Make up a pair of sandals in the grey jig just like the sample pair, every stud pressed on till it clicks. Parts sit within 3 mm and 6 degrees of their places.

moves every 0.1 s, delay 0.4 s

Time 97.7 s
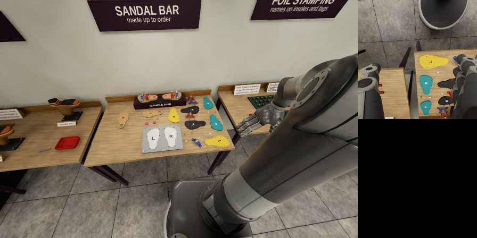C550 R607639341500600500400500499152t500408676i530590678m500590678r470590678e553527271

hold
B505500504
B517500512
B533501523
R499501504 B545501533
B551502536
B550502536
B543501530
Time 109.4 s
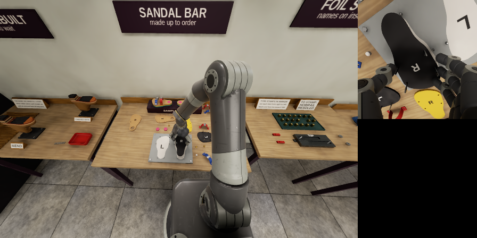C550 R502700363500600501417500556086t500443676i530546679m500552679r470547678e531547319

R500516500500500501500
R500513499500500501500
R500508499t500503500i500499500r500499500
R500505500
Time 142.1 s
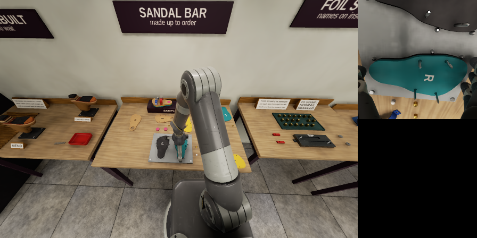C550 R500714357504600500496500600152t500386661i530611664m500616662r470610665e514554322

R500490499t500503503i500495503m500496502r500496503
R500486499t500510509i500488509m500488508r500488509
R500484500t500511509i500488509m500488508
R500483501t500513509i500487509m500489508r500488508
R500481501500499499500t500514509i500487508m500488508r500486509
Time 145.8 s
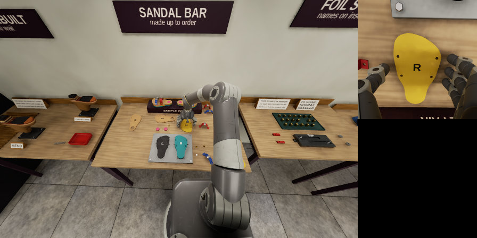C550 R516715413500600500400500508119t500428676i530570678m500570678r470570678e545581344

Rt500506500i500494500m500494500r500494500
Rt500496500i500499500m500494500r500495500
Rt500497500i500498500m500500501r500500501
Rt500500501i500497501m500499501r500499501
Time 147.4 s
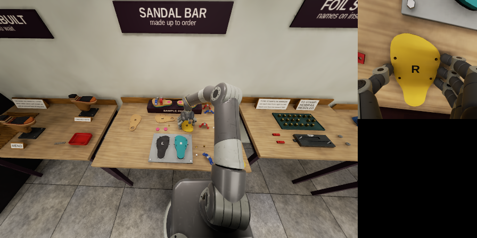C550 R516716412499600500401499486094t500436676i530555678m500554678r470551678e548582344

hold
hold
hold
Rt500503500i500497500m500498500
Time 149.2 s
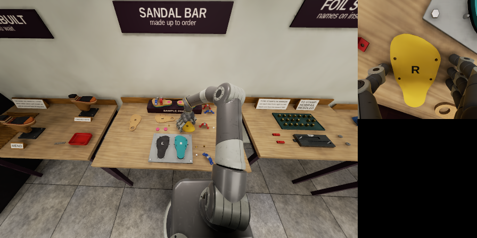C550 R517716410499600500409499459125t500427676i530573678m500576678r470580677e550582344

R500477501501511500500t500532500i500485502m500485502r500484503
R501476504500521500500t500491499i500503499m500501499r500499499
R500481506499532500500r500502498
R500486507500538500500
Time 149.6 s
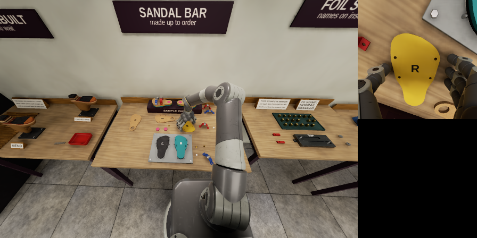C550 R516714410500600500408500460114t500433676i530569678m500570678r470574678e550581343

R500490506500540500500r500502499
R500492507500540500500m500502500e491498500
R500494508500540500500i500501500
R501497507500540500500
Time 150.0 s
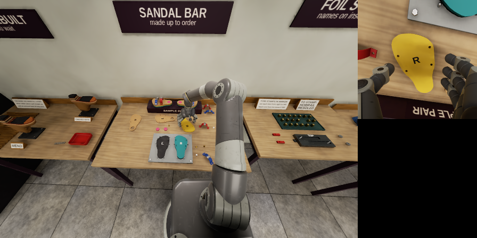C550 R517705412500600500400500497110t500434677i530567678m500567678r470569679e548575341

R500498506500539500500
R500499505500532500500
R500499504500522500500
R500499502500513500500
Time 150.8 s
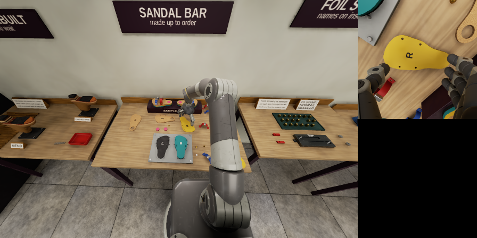C550 R517701417500600500448500586119t500428676i530570678m500570678r470570678e538573341

Rt500491500i500508500m500508500r500509500
Rt500484501i500516501m500512501r500513501
Rt500476498i500523498m500519499r500519499
Rt500476493i500526492m500526492r500526492
Rt500477487i500526485m500529485r500529485
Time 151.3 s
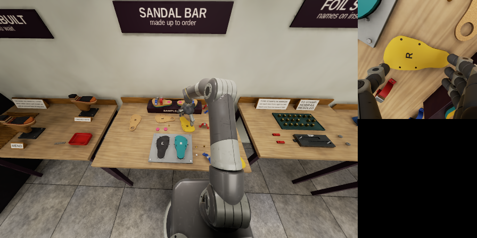C550 R517701417500600500450500587119t500428676i530570678m500570678r470570678e538573341

Rt500473481i500525484m500528483r500528483
Rt500478484
Rt500486490
Rt500495495
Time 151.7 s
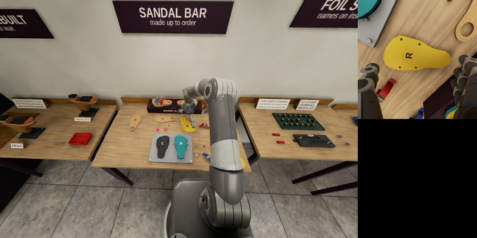C550 R517702417500600500450500587152t500403673i530597674m500595675r470595675e538573341

hold
hold
hold
hold
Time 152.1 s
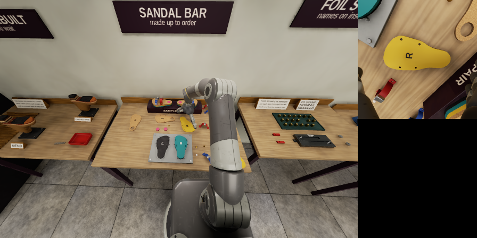C550 R517701417500600500450500587152t500381657i530618661m500617661r470618660e538573341

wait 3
R501506500
R501512500
R501516500
R500516500
R500515500
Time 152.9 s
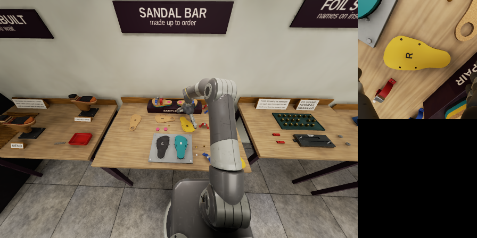C550 R517702417500600500450500587152t500381656i530618660m500617661r470618660e538573341

R500511500
R500506500
hold
hold
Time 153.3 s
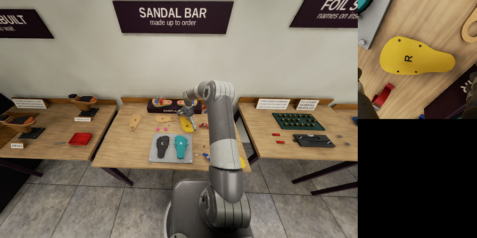C550 R517709417500600500450500587152t500381656i530618660m500617661r470618660e538577343

hold
R500503500
R500507500
R501511500
R501512500
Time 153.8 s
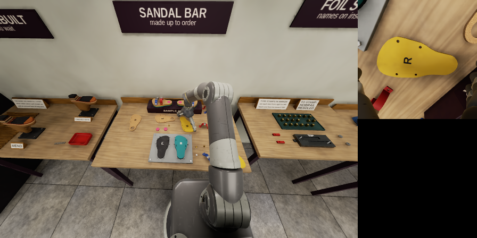C550 R517711417500600500450500587152t500381656i530618660m500617661r470618660e538579344

R500512500
R500512499500500501500
R500511500
R500509500
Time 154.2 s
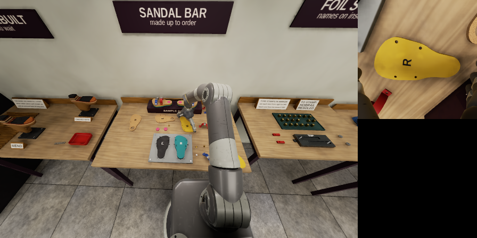C550 R517715417500600500450500587152t500381656i530618660m500617661r470618660e538581345

hold
R500501500
hold
Rt500508508i500491506m500491506r500491506
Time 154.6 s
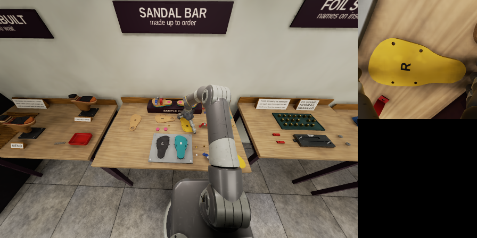C550 R517720417499600500450500587152t500381656i530618660m500617661r470618660e538584346

Rt500512510i500487508m500487508r500487508
Rt500513511i500488508m500488508r500488508
Rt500508506i500491506m500491506r500491506
Rt500502501i500498501m500498501r500498501
Rt500503501i500498500m500497501
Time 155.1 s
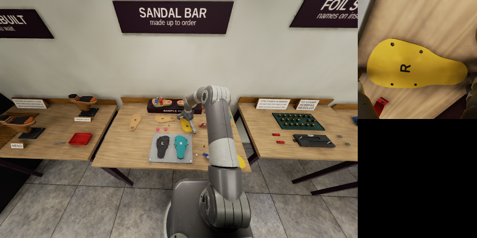C550 R517720417499600500450500587152t500381657i530617661m500616661r470617661e538585346

Rt500506504i500498501m500496502r500498501
hold
R500504499
R500508499i500497502m500495503r500497502
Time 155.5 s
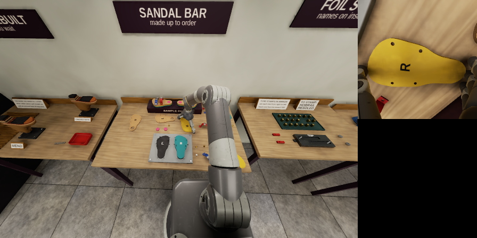C549 R517720418499600501450499587152t500388663i530608667m500609666r470608667e538585346

R500509499
hold
Rt500507504i500496502m500494503r500496502
hold
hold
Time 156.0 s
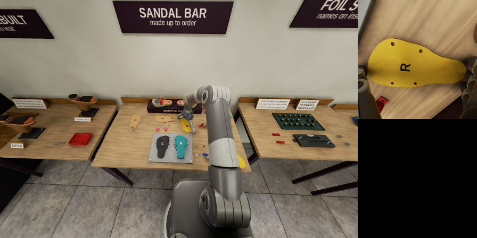C549 R517720418499600500450499587152t500389664i530608667m500609666r470608667e538585347

R501505499
R501501499
R500495499
R500489498500502499500
R498481494500509500500
R497475489500517500500
R495476484499527500500
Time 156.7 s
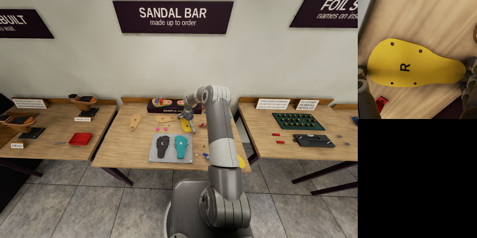C550 R517719418499600500450499587152t500389664i530607667m500608667r470607667e538585346

R492480479499536500500
R492485477500540500500
R492488476500540500500
R493491476499539500500t500505503i500499501m500493505r500499501
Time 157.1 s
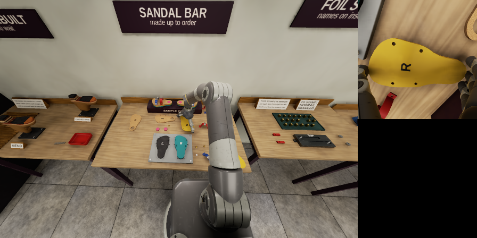C550 R517712415500600501462499593152t500390665i530604669m500609666r470604669e536577343

R492493477499539500500
R492494476499540500500
R492494476499540500500
R493495476500539500500e484487485
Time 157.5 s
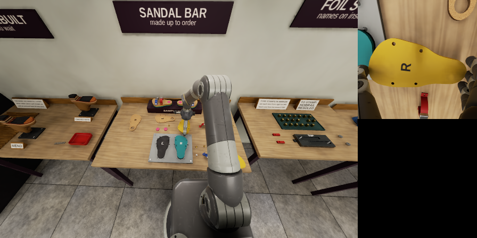C550 R513705405500600501520499598152t500390665i530604669m500609666r470604669e529566336

R493496477500539500500e484488485
R492497476499540500500e481490485
R492498477499540500500e480492485
R492499477499539499500e480493485
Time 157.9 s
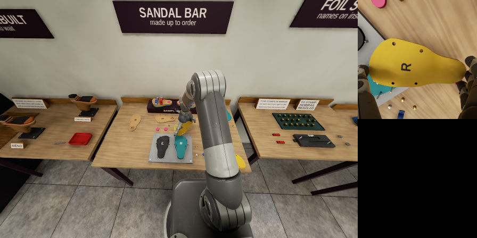C550 R510702395500600500573500568152t500391665i530603670m500609667r470603670e521559329

R492499477500539499500
R493500476500540500500
R493500476500539500500
R493500477499539500500
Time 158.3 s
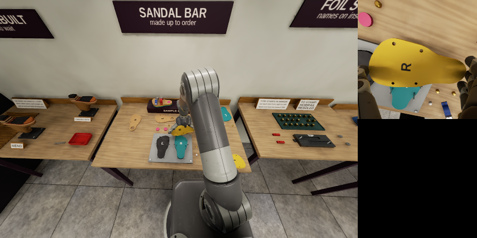C550 R506700384500600500599500513152t500391665i530603670m500609667r470603670e513554322

R492500476499539500500
R492500476499539499500
R492500477500539499500
R493500478500538500500
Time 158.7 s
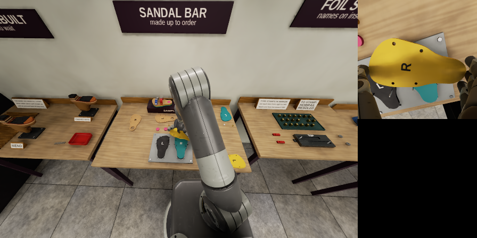C550 R503700374500600500589500454152t500391665i530603670m500609667r470603670e504551315

R494500480500534500500
R496500486499524500500t500504502m500491504
R497500491499514500500
R499500496500507500500
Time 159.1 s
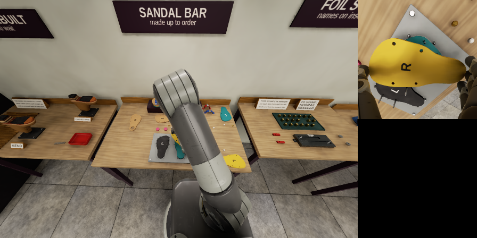C550 R500700363500600499545499411152t500391665i530603670m500609667r470603670e495550307

hold
hold
hold
R503503501500500498500
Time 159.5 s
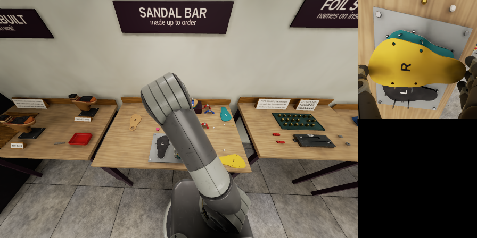C550 R497700357500600499507499400152t500390664i530603670m500608667r470603670e490549302

R507506501500500497500
R506508501500500498500
R504509501500500498500
R502509500
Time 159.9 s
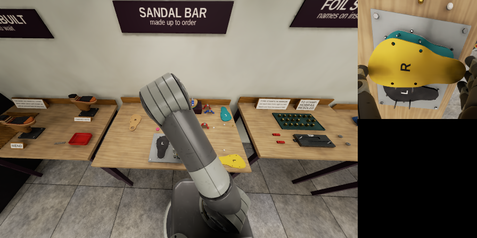C550 R498700357500600499506499400152t500390664i530603670m500608667r470603670e490549302

R500507500500500500500
R500506500
R501506500
R501509500
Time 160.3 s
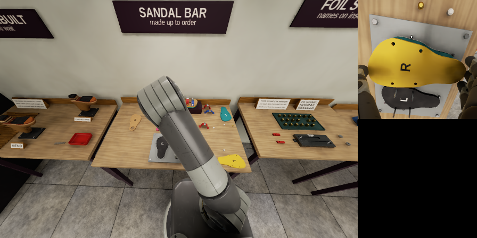C550 R500704357504600499505499400152t500390664i530603670m500608667r470603670e487552304

R500512500
R500513500
R501510500
R501505499
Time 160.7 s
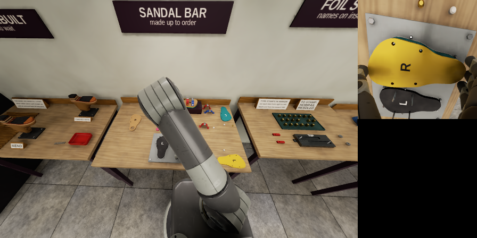C550 R500707357503600499505499400152t500390664i530603670m500608667r470603670e487554306

hold
R500500499
hold
R500500500t500504503m500495503
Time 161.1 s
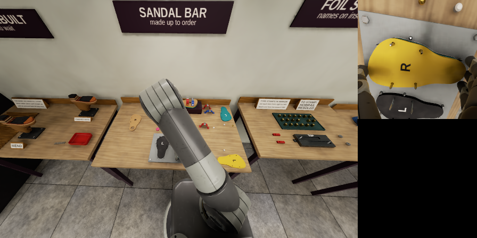C550 R500712357503600499505499400152t500390664i530603670m500608667r470603670e486557309

Rt500501501m500498501
Rt500499499i500501499m500501499r500501499
Rt500498498i500503498m500502498r500503498
Rt500497497i500504497m500503497r500504497
Rt500495496i500505496m500505497r500505496
Ri500508495r500508495
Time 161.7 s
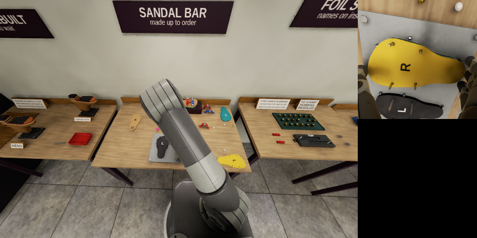C550 R500712357503600499505499400152t500389664i530603670m500609666r470603670e486557310

Rt500498498i500507495
Rr500505497
Ri500503498
Rt500499500
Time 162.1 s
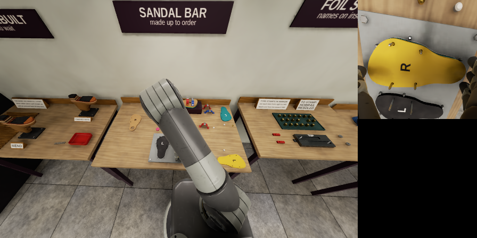C550 R500712357503600499505499400152t500386661i530607666m500613663r470608666e486557310

R500497500
R500492500
R500487500
R500484500e504490491
R500487500e504491493
